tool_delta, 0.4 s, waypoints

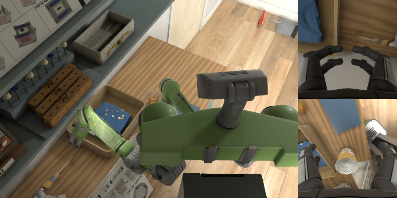R 124 1388 961, -2 100 -1, 65 0 -76, 126, tips 19 -84 141, 18 84 140, -18 84 140, -18 -84 141. L -307 1440 876, -28 95 12, -37 0 -93, 20, tips 18 18 131, 18 -18 131, -18 -18 131, -18 18 130. Base. Camera 1606, 2 78 62, 100 -3 0

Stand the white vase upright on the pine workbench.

R543503495500501500500t500500500i500500500m500500500r500499500 L500500500500500500501i500500500m500500500r500500500
